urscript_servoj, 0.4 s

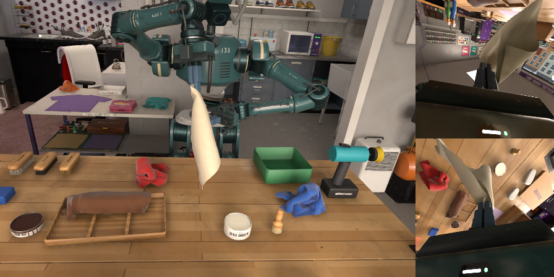R joints 116 18 -94 71 103 -89 90, 560 -59 387, 26 8 -96, 56 80 22, 2. L joints 69 42 -107 132 138 51 -75, 410 -17 222, 70 -71 -1, 71 70 -1, 2. Torso joints 492. Base. Camera 1352 -60 604, -90 5 -43, 3 100 6
servoj([2.0265, 0.3062, -1.6418, 1.2332, 1.7966, -1.5519, 1.5635]) # right
rq_move(251) # right
servoj([1.2079, 0.7361, -1.8754, 2.2988, 2.4047, 0.8897, -1.3026]) # left
rq_move(251) # left
set_torso([0.492])
set_base([0.000, 0.000, 0.0000])

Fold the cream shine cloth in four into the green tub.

servoj([1.9827, 0.4201, -1.5830, 1.3227, 1.8609, -1.4980, 1.6426]) # right
rq_move(255) # right
servoj([1.3017, 0.9616, -1.8557, 2.3032, 2.3221, 0.5062, -1.1367]) # left
rq_move(255) # left
